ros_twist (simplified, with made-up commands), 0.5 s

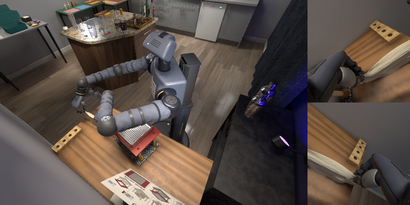R 656 -47 116, -3 5 -100, 67 75 2, 0, tips 15 37 126, 22 50 125, 4 49 126, -12 47 121, -27 49 110. L 509 81 116, 4 -2 -100, -69 -73 -1, 0, tips 15 -36 125, 20 -50 125, 4 -49 125, -13 -47 122, -28 -90 109. Base. Camera 227 688 950, -10 -65 -75, -98 18 -2

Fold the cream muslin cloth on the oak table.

right_twist: {linear: {x: -0.078, y: -0.089, z: -0.068}, angular: {x: 0.00, y: 0.00, z: 0.00}}
right_gripper: {position: 0.000}
right_thumb: {thumb_x: 0.000, thumb_y: 0.000, thumb_z: 0.000}
right_index: {index_x: 0.000, index_y: 0.000, index_z: 0.000}
right_middle: {middle_x: 0.000, middle_y: 0.000, middle_z: 0.000}
right_ring: {ring_x: 0.000, ring_y: 0.000, ring_z: 0.000}
right_little: {little_x: 0.000, little_y: 0.000, little_z: 0.000}
left_twist: {linear: {x: -0.079, y: -0.087, z: -0.067}, angular: {x: 0.00, y: 0.00, z: 0.00}}
left_gripper: {position: 0.000}
left_thumb: {thumb_x: 0.000, thumb_y: 0.000, thumb_z: 0.000}
left_index: {index_x: 0.000, index_y: 0.000, index_z: 0.000}
left_middle: {middle_x: 0.000, middle_y: 0.000, middle_z: 0.000}
left_ring: {ring_x: 0.000, ring_y: 0.000, ring_z: 0.000}
left_little: {little_x: 0.000, little_y: 0.000, little_z: 0.000}
cmd_vel: {linear: {x: 0.000, y: 0.000}, angular: {z: 0.000}}
